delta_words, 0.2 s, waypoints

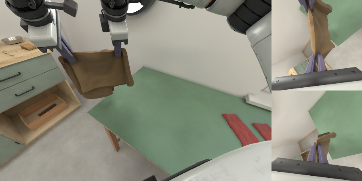R -80 171 430, -14 85 51, 24 53 -82, 8. L -258 172 378, -15 85 51, 24 53 -82, 10. Base. Head -20 43. Camera 481, 0 68 73, 100 0 0

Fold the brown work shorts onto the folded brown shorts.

R up 1 tipaway 0 close 2 L up 1 tipaway 0 close 4 B500500564
